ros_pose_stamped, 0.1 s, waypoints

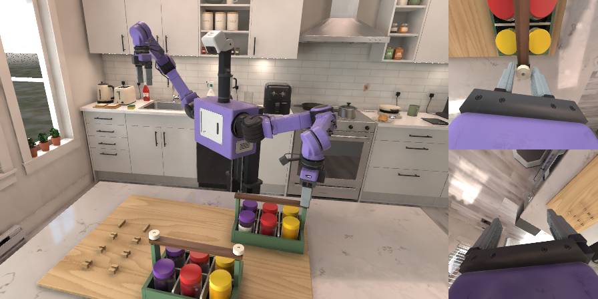R 386 -174 1402, 0 0 -100, 0 100 0, 94. L 175 626 1093, 0 0 -100, -88 -47 0, 36. Base. Camera 867 1063 1564, -57 -74 -36, -79 61 2
right_pose: {position: {x: 0.3860, y: -0.1741, z: 1.4023}, orientation: {x: -0.001, y: 1.000, z: 0.000, w: 0.001}}
right_gripper: {position: 0.0940}
left_pose: {position: {x: 0.1752, y: 0.6255, z: 1.0934}, orientation: {x: -0.858, y: 0.514, z: 0.000, w: 0.001}}
left_gripper: {position: 0.0357}
base: {forward: 0.0000, left: 0.0000, turn_left: 0.000}

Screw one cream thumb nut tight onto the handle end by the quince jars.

right_pose: {position: {x: 0.3862, y: -0.1744, z: 1.4022}, orientation: {x: -0.001, y: 1.000, z: 0.000, w: 0.001}}
left_pose: {position: {x: 0.1751, y: 0.6248, z: 1.0936}, orientation: {x: -0.965, y: 0.262, z: 0.000, w: 0.001}}
left_gripper: {position: 0.0367}
base: {forward: 0.0001, left: 0.0000, turn_left: 0.000}
